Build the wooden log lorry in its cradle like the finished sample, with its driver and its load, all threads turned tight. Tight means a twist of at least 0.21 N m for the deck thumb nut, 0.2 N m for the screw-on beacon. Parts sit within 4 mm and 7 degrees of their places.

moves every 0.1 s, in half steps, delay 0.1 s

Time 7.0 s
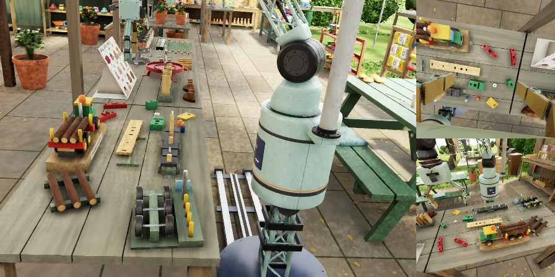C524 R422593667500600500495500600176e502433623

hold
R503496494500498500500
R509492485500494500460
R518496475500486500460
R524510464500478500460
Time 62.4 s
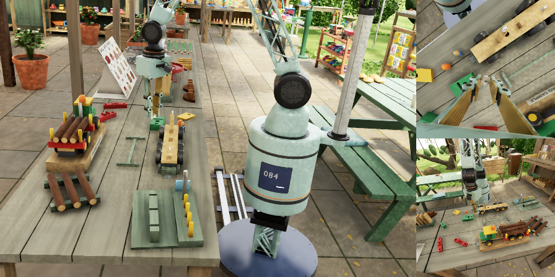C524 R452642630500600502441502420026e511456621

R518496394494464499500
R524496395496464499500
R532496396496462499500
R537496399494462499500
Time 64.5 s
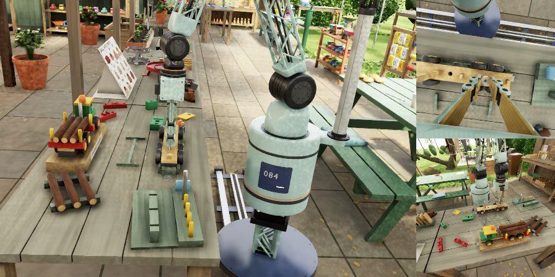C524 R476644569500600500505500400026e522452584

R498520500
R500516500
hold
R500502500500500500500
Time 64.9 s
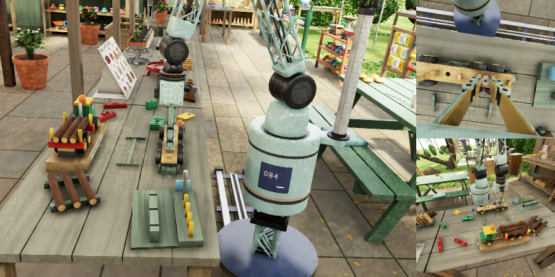C524 R476647569500600500505500400026e518454583

hold
hold
R500502502500534500500
R500502502500568500500
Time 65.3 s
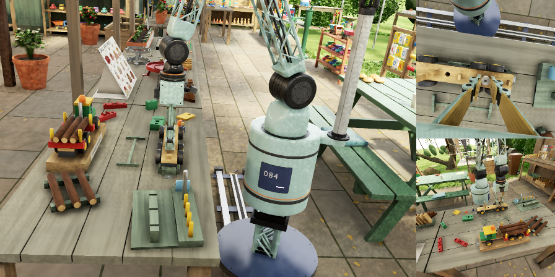C524 R476647569500600500502500400026e518454583

R500502502500580500500
R500502500500580500500
R500502500500582500500
R500502500500582500500
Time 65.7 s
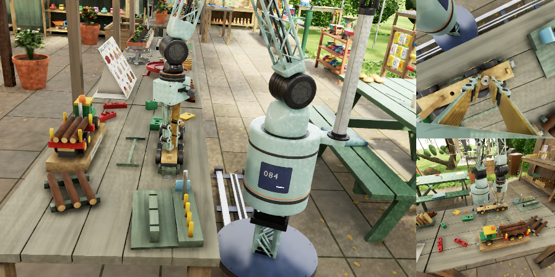C524 R476648569500600500445500416026e518454583

R500502500500580500500
R500502500500580502500
R500502500500582502500
R500502500500582500500
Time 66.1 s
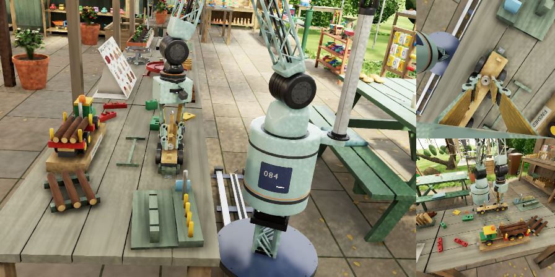C524 R476648569500600500407500463026e518454583

R500502500500582500500
R500502500500582500500
R500502500500580500500
R500502500500580500500
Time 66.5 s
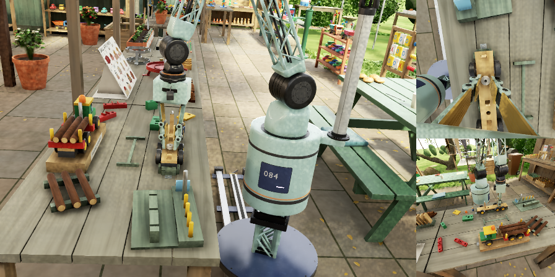C524 R476648569500600500403500524026e518454583

R500502500500582500500
R500502500500582500500
R500502500500580502500
R498502500500580500500
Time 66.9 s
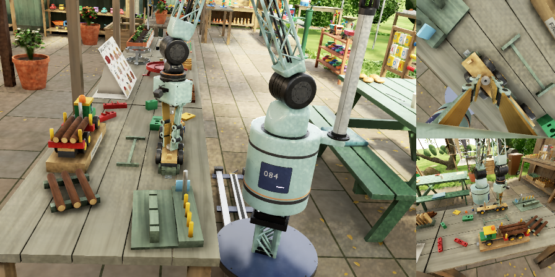C524 R476648569500600500440500580026e518454583

R498502500500582500500
R498502500500582500500
R498502500500580502500
R498502500500580500500
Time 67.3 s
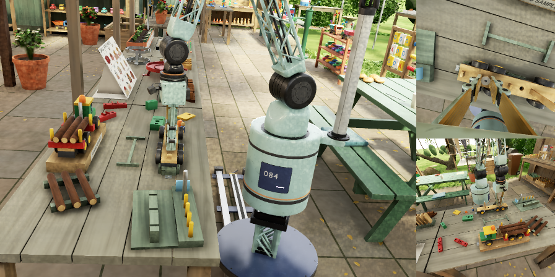C524 R476648569500600500489500599026e518454583

R498502500500582500500
R498502500500582500500
R500502500502580502500
R500502502500580500500
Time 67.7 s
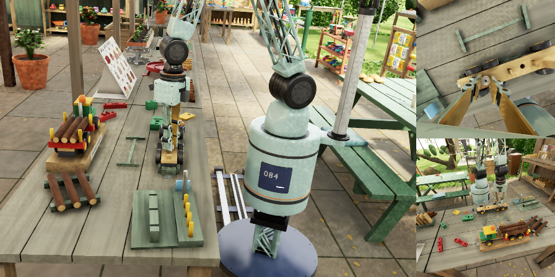C524 R476648568500600500549500587026e518454583

R500502502500580500500
R498502502500580500500
R500502500502580500500
R500502502500580500500
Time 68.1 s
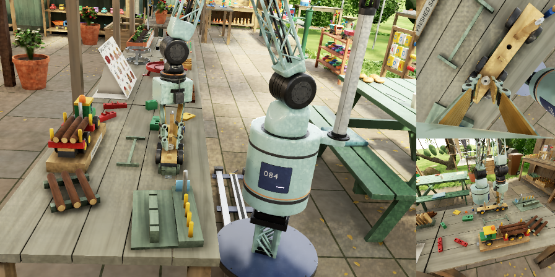C524 R476648568500600500593500537026e518454583

R500502502500582500500
R500502502500582500500
R500502502502580500500
R500502502500580500500
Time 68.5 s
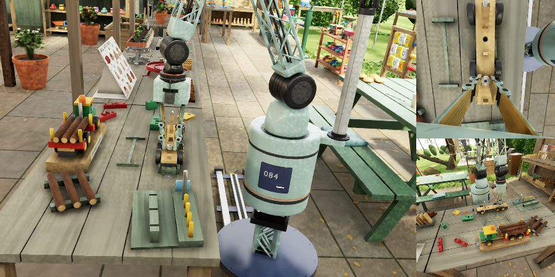C524 R476648568500600500599500484026e518454583

R500502502500580500500
R500502502500580500500
R500502502500580500500
R500502502500570500500
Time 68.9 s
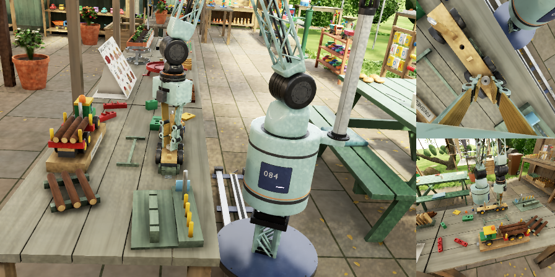C524 R476648568500600500571500430026e518454583

R500502502500540500500
hold
hold
R500502500502500498510
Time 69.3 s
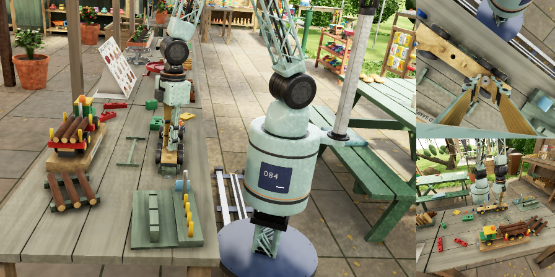C524 R476648569500600499551500414026e518454583

R500502500502500498507
R500502502500500500500
hold
R500500500
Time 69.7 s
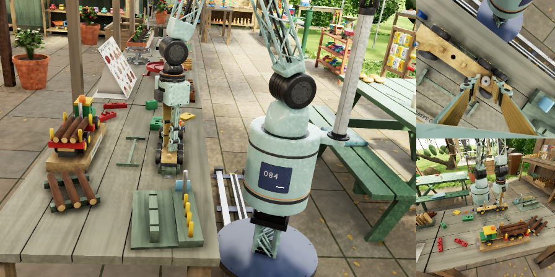C524 R476648569500600500551500414034e518454583

hold
hold
R502496500500488500500
R502492500500472500500
R500492500500450500500
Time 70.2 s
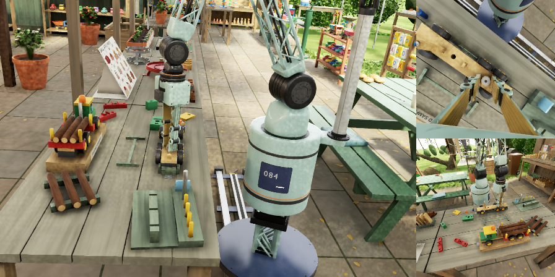C524 R476648569500600500554500416034e518454583

R498496500500432500500
R500500500500422500500
R500500500500420500500
R500500500500420500500
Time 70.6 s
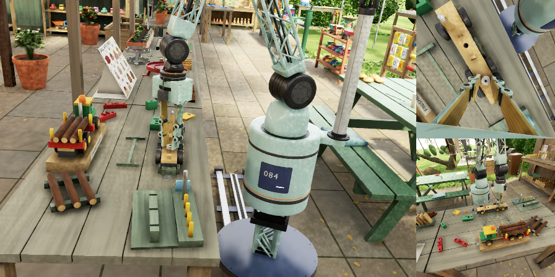C524 R476647569500600500587500450033e519453584

R500500500500420500500
R500500500500420500500
R500500500500420500500
R500500500500422500500
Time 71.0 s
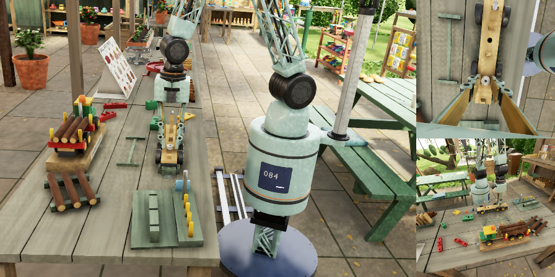C524 R476647569500600500600500509033e519453584

R500500500500422500500
R500500500500420500500
R500500500500420500500
R500500500502420500500
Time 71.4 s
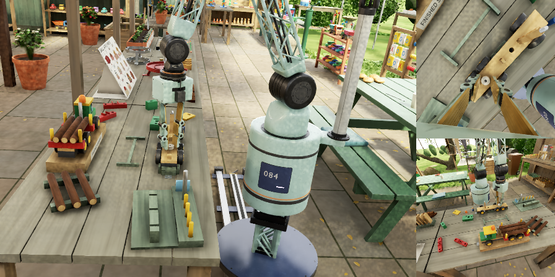C524 R476647569500600500576500565033e519453584

R500500500502420500500
R500500500500420500500
R500500500500420500500
R500500500500420500500
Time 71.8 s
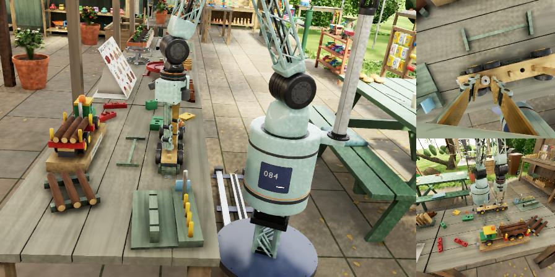C524 R476647569500600500525500597033e519453583

R500500500500420500500
R500500500500420498500
R500500500500420500500
R500500500500420500500
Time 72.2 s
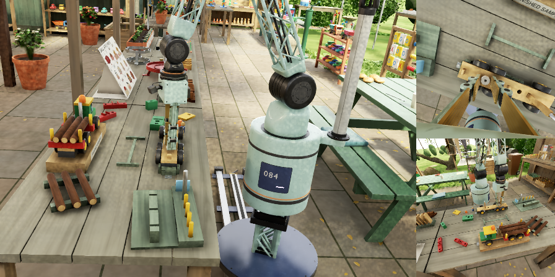C524 R476647569500600500464500593034e519453584

R500500500500422500500
R500502500500422500500
R500500500500420500500
R500500500500420500500
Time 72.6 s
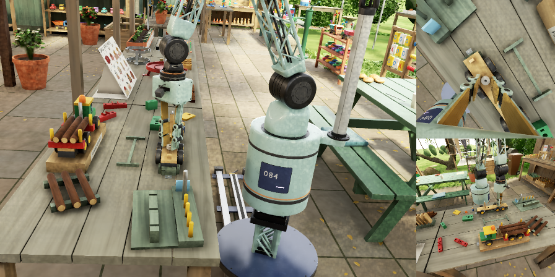C524 R476647569500600500417500556033e519453584

R500500500500420500500
R500500500500420500500
R500500500500420500500
R500500500500420500500
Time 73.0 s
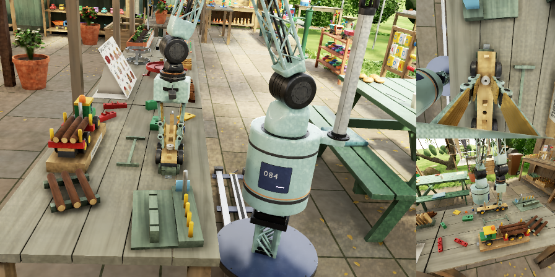C524 R476647569500600500400500498033e519453584

R500500500500420500500
R500500500500420500500
R500500500500420500500
R500500500500422500500
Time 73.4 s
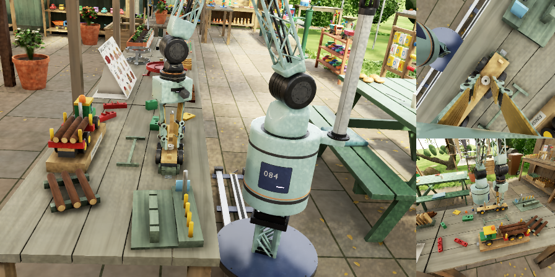C524 R476647569500600500420500441033e519453583

R500500500500422500500
R500500500500420500500
R500502500500430500500
R500506500500448500500
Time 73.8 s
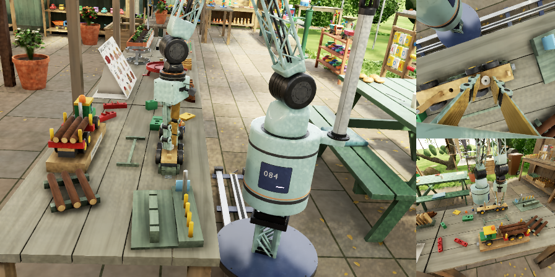C524 R476647569500600500468500405033e519453583

R500506500500470500500
hold
hold
R500500500500500500466
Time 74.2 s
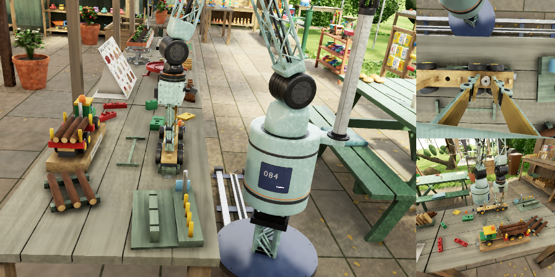C524 R476648569500600500494500400033e518454583

hold
hold
hold
R500500500500502500500
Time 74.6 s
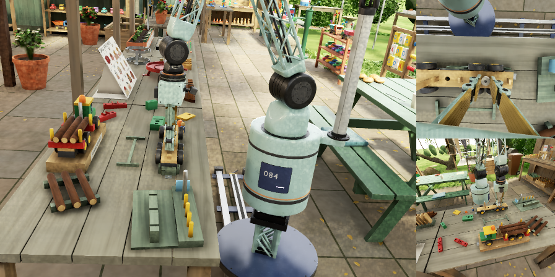C524 R476648569500600500494500400026e518454583

R500500500500522500500
R500500502500554500500
R500500502500574500500
R500500500500578500500
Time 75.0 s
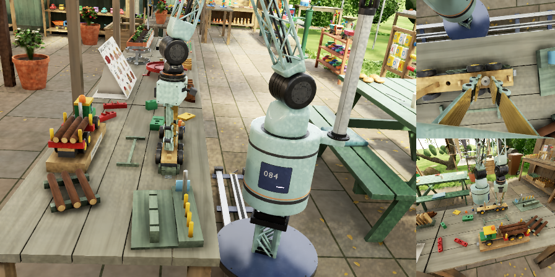C524 R476648569500600500475500403026e518454583

R500500500500578500500
R500500502500580500500
R500500502500580500500
R500500502500578500500
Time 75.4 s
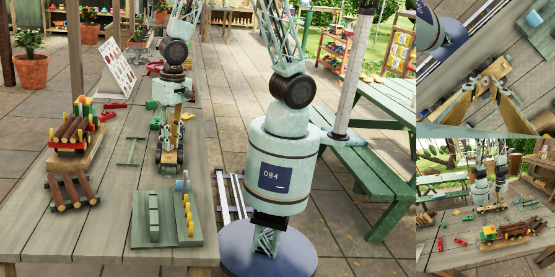C524 R476648569500600500419500441026e518454583

R500500502502578500500
R500500502502578500500
R500500502500578500500
R500500502500578500500
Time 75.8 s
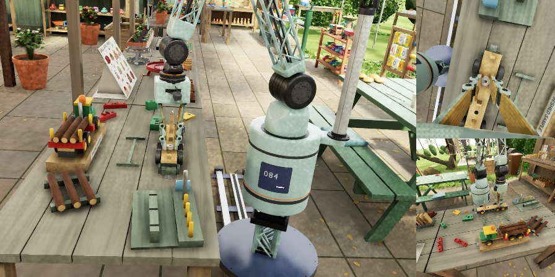C524 R476648568500600500401500489026e518454583

R500500502502578500500
R500500502502578500500
R500500502500578500500
R500500502500580500500
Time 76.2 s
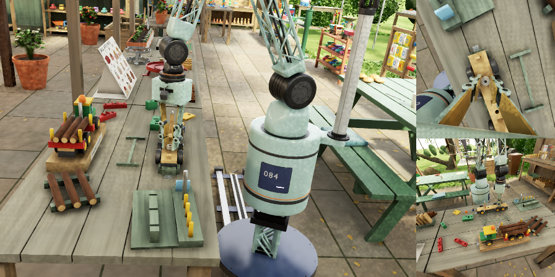C524 R476648569500600500412500547026e518454583

R500500502502578500500
R502500502500578500500
R502500500500578500500
R500500500502578500500
